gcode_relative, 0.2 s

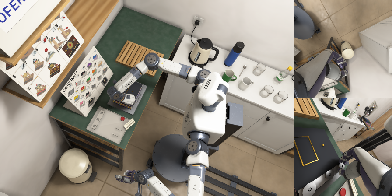R 504 -127 89, -3 2 -100, -94 -34 2, 15, tips 16 32 124, 25 62 125, 7 63 125, -10 40 63, -21 40 57. L 463 403 159, 95 -3 -31, 31 1 95, 10, tips 15 -34 124, 24 -59 125, 7 -60 125, -10 -40 66, -21 -39 59. Camera 398 645 1703, -1 -46 -89, -98 -17 10

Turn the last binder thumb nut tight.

T1 G91 G1 X0.1 Y0.0 Z-0.3 A0.0 B0.0 C-0.5 S0.2
T1 M100 (thumb) -0.8 -4.7 2.9
T1 M100 (index) 0.0 1.2 0.3
T1 M100 (middle) -0.2 1.6 1.0
T1 M100 (ring) 0.1 0.0 -2.7
T1 M100 (little) 0.2 1.0 -1.5
T2 G91 G1 X0.0 Y0.0 Z0.0 A0.0 B0.0 C0.0 S9.8
